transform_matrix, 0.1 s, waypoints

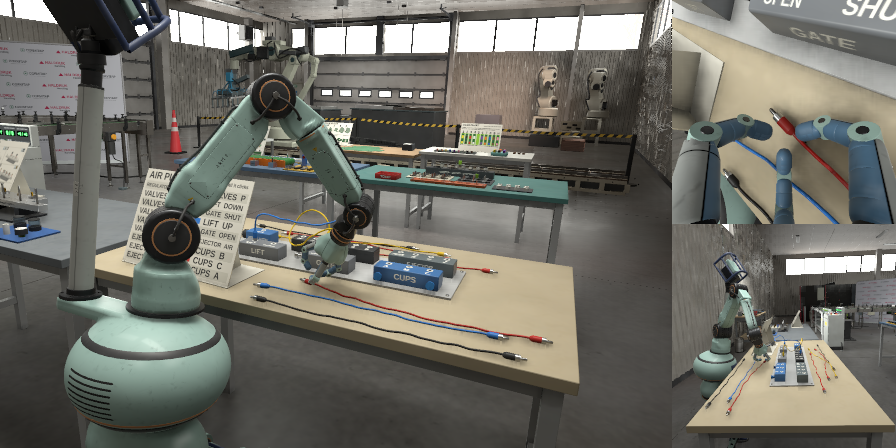R 310 -174 30, 9 56 -82, -13 -81 -57, 29, tips 0 -23 132, 19 11 131, -19 11 132. Base. Camera -808 -748 510, 88 40 -25, 42 -91 3
matrix: 0.987 -0.128 0.094 0.310 -0.159 -0.811 0.563 -0.174 0.004 -0.571 -0.821 0.030; gripper: 0.029; thumb: 0.000 -0.023 0.132; index: 0.019 0.011 0.131; middle: -0.019 0.011 0.132
base: 0.000 0.000 0.000

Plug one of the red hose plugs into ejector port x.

matrix: 0.985 -0.138 0.102 0.311 -0.171 -0.809 0.562 -0.171 0.005 -0.571 -0.821 0.029; gripper: 0.028; thumb: 0.000 -0.021 0.131; index: 0.017 0.010 0.130; middle: -0.017 0.010 0.130
